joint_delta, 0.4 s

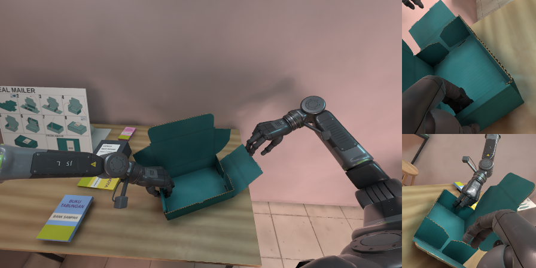R joints 20 57 -3 85 116 -96 -78, 386 -361 151, 3 37 -93, 7 92 38, 46, tips 15 16 125, 24 77 126, 6 77 125, -10 40 66, -22 39 60. L joints 101 18 -134 96 -40 18 122, 403 -4 44, 1 0 -100, 4 100 0, 4, tips 15 -40 124, 24 -60 125, 6 -59 124, -10 -44 56, -22 -42 51. Torso joints 335. Base. Camera 76 -31 612, 69 -25 -68, -34 -94 0

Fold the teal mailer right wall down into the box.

R500488516411532459441496t500502500i500498500m500499500r500500499l501500500 L490500498496499500497496t502483493i499506498m500507497r500500500l501500500 B500500500
